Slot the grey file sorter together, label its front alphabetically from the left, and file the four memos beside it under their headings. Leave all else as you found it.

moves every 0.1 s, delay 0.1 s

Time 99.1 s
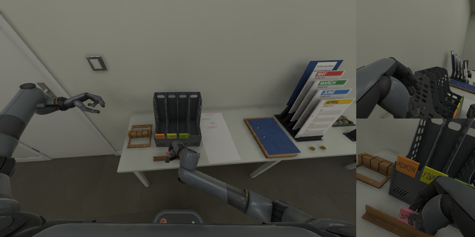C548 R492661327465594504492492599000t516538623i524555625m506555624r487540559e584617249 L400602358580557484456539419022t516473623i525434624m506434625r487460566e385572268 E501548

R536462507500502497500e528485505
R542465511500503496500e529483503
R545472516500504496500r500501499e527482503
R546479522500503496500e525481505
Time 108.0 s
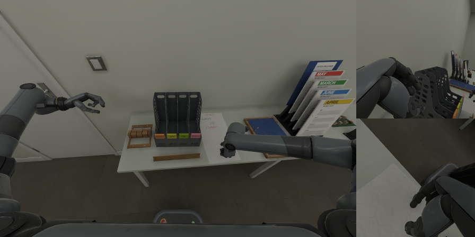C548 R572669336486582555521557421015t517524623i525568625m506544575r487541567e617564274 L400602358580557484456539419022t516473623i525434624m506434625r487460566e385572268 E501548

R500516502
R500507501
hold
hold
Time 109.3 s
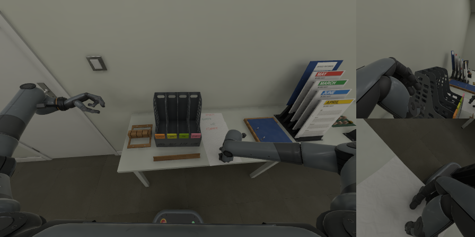C548 R573679332486582556521557421013t517524623i525564624m506544575r487540567e616569273 L401602358580557484456539419022t516473623i525434624m506434625r487460566e385572268 E501548

R503493480i500507501
R502487489501500501500
R504489480507500502500i500502501
R506495461513500503500i500498500
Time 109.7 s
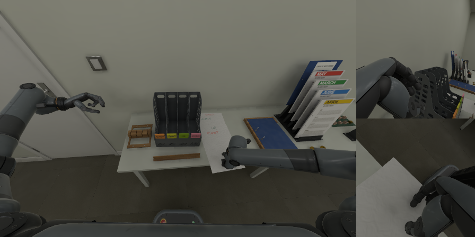C548 R574676323486581556520558421016t517524623i526570625m506544575r487541567e620566268 L400601358580557484456539419022t516473623i525434624m506434625r487460566e385572268 E501548

R507500449517500505500
R506504451518499505500
R504512465517498505500
R502518481517497506500
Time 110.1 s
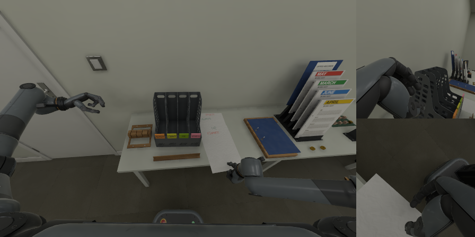C548 R576675306482566573517575436015t517524623i525569625m506544575r487541567e627562251 L400601358580557484456539419022t516473623i525434624m506434625r487460566e385572268 E501548

R501522491517495506500
R501522496516495505500
R500514506512497504500
R499505518508499502500
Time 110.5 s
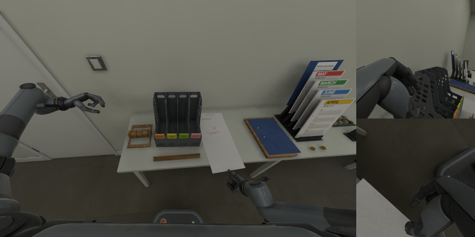C548 R577682301473545585513589457015t517524623i525569625m506544575r487541567e627571237 L400602358580557484456539419022t516473623i525434624m506434625r487460566e385572268 E501548

R497500523505500501500
R497499519
R499498511
hold
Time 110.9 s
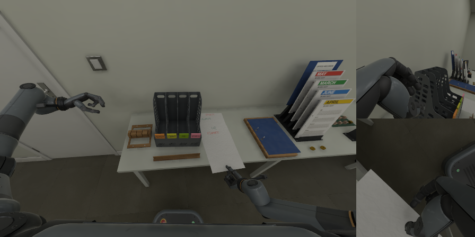C548 R576683309472537588511593464015t517525623i525569625m506544575r487541567e625576237 L400602358580557484456539419022t516473623i525434624m506434625r487460566e385572268 E501548

hold
R500500500
Rt500502500i499497500
Rt500505500i499495500
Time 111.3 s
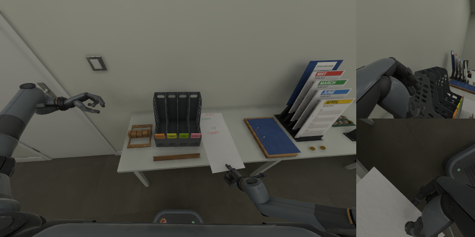C548 R576683310472537588511593464015t517525623i525569625m506544575r487541567e625576238 L400601358580557484456539419022t516473623i525434624m506434625r487460566e385572268 E501548

Ri499495500
Rt500504500i499494500
Rt500504500i499494500
Rt500504500i499494500
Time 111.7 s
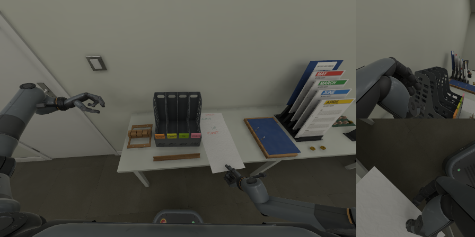C548 R576683310472537588511593464007t517529623i525563625m506544575r487541567e625576238 L400602358580557484456539419022t516473623i525434624m506434625r487460566e385572268 E501548

Rt500504500i499494500
Rt500504500i499494500
Rt500504500i499493499
Rt500504500i499493499
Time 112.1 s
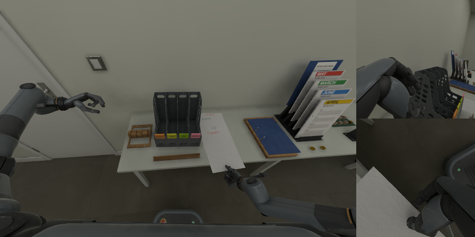C548 R576683310472537588511593464000t517534624i524555626m506544575r487541567e625576238 L400602358580557484456539419022t516473623i525434624m506434625r487460566e385572268 E501548

Rt500505500i499494499
Rt500505500
Rt500506500
Rt501505499i500499499
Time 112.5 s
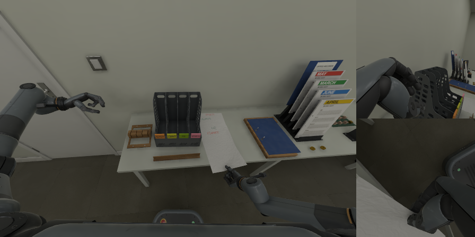C548 R576683310472537588511593464000t516537624i524549625m506544575r487541567e625576238 L400602358580557484456539419022t516473623i525434624m506434625r487460566e385572268 E501548

Rt501508497i499493497m500500499r500500499
Rt502513495i499488495m500500497r500500497
Rt502517494i499485493
Rm500500497r500500497
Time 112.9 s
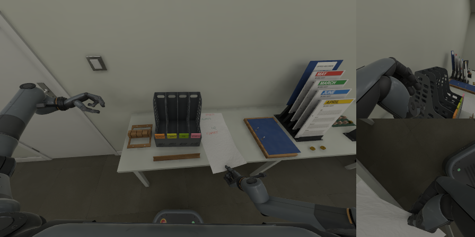C548 R576683310472537588511593464000t516537624i524547624m506544574r487541566e625576238 L400602358580557484456539419022t516473623i525434624m506434625r487460566e385572268 E501548

R501495501497500499500m500500497r500500497
R502487502492499497500m500500497r500500497
R505478504486499495500m500500497r500500497
R507470506481499493500m500500497r500500497
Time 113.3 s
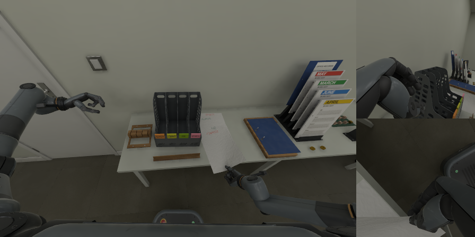C548 R576680311472542586513591460000t514540623i523547624m506544570r487541562e626572242 L400601358580557484456539419022t516473623i525434624m506434625r487460566e385572268 E501548

R507463508479499492500m500500497
R504455513479499493500i499487494m500500497r500501498
R502448517480500493500m500500497r500501498
R500443520480501493500
